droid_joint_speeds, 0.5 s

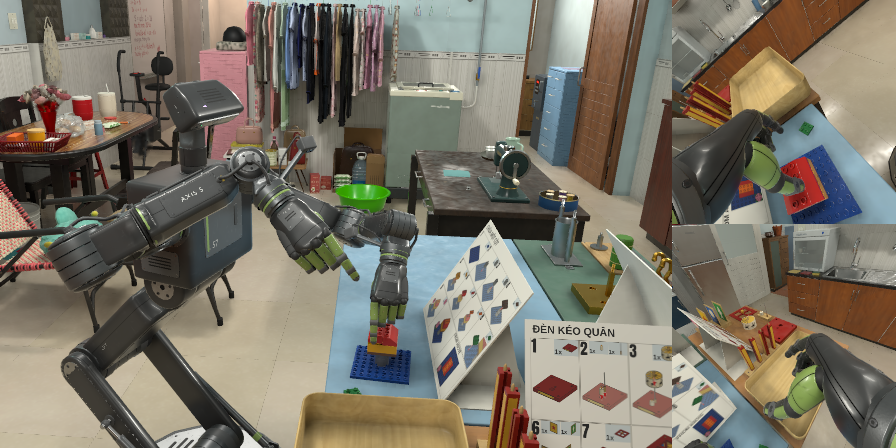R joints 118 66 -86 113 68 -83 110, 526 -296 352, 50 41 -76, 64 -77 0, 54, tips 15 0 124, 14 94 125, 7 43 74, -10 40 66, -21 39 60. L joints 71 7 -55 71 78 -79 -20, 521 -79 119, -8 -2 -100, -24 97 0, 55, tips 15 1 124, 15 -94 126, 6 -44 73, -10 -39 64, -21 -39 58. Torso joints 345. Base. Camera 850 -1145 739, -35 88 -33, 92 38 3

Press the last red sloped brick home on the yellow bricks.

[0.00, 0.00, 0.00, 0.00, 0.00, 0.00, 0.00, 0.44, 0.000, 0.000, 0.000, 0.000, 0.000, 0.000, 0.000, 0.000, 0.000, 0.000, 0.000, 0.000, 0.000, 0.000, 0.000, 0.00, -0.03, -0.05, 0.05, -0.11, 0.06, 0.03, 0.43, 0.000, 0.000, 0.000, 0.000, 0.000, 0.000, 0.000, 0.000, 0.000, 0.000, -0.003, 0.003, 0.000, 0.000, 0.000, 0.000, 0.000, 0.000, 0.000]
